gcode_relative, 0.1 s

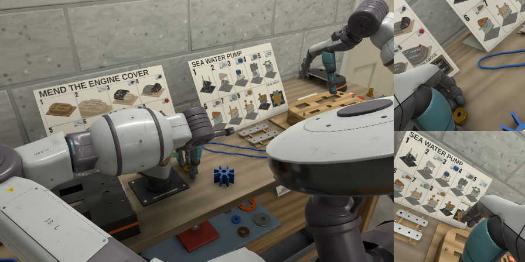R 700 -440 231, 0 0 -100, 100 0 0, 119, tips 21 -14 152, 30 130 154, 6 130 155. L 699 27 21, 4 0 -100, -100 2 -4, 45, tips 21 -25 153, 34 -89 155, 9 -90 155. Camera -56 305 632, 80 -33 -51, -39 -92 -2

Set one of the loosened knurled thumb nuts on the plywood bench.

T2 G91 G1 X0.0 Y0.0 Z0.0 A0.0 B0.0 C0.0 S50.3
